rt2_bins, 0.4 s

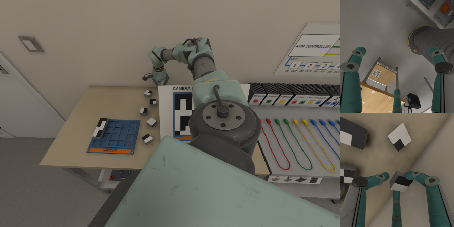R 472 -690 78, 12 -23 -97, 43 -87 26, 42, tips 0 -29 146, 26 13 146, -27 13 146. L 354 382 408, 0 0 -100, 0 -100 0, 142, tips 0 82 147, 71 -41 147, -71 -41 147. Base. Head -62 50. Camera 62 -69 671, 30 -56 -77, -88 -48 0

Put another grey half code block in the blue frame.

0 129 129 129 128 128 128 205 128 128 128 128 128 128 128 128 128 128 128 128 128 128 128 0 128 128 128 128 128 128 128 128 128 128 128 128 128 128
